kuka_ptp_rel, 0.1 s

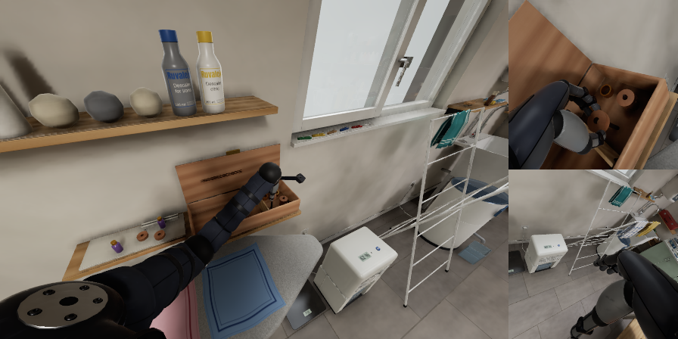R joints 43 89 19 99 93 -115 10, 335 -511 1442, 0 0 -100, 100 0 0, 96, tips 15 -12 123, 21 106 124, 4 106 125, -13 107 122, -28 104 102. L joints 41 14 -23 89 3 -91 38, 656 209 1075, 3 2 -100, -94 -33 -3, 30, tips 15 -25 124, 24 -71 125, 6 -69 125, -10 -43 56, -22 -42 50. Torso joints 851. Base. Head 26 34. Camera 130 38 1581, 74 36 -56, 44 -90 0

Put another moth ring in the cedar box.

L: PTP_REL {A1 -0.26, A2 -0.12, A3 -0.12, A4 -0.35, A5 -0.20, A6 0.54, A7 0.17}
L: GRIP(15.6)
